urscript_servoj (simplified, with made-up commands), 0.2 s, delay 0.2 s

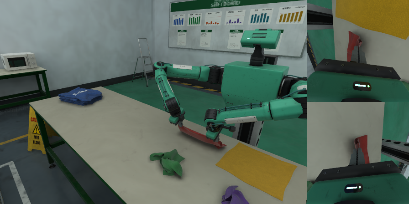R joints 100 53 -118 111 114 -87 -38, 424 -281 883, -52 0 -86, -86 0 52, 2. L joints 98 11 -115 96 128 -73 -19, 423 -29 885, -51 0 -86, 86 0 -51, 2. Torso joints 607. Base. Camera 1298 297 1459, -67 -64 -37, -69 72 0
right: servoj([1.7388, 0.9198, -2.0680, 1.9390, 1.9815, -1.5176, -0.6654])
right: rq_move(249)
left: servoj([1.7103, 0.1862, -2.0038, 1.6834, 2.2288, -1.2775, -0.3282])
left: rq_move(250)
set_torso([0.607])
set_base([0.000, 0.000, 0.0000])

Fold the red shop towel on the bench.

right: servoj([1.6675, 0.8366, -2.0752, 1.7729, 2.0275, -1.5405, -0.7585])
right: rq_move(254)
left: servoj([1.6199, 0.1573, -2.0046, 1.5146, 2.2633, -1.3660, -0.4404])
left: rq_move(255)
set_torso([0.609])
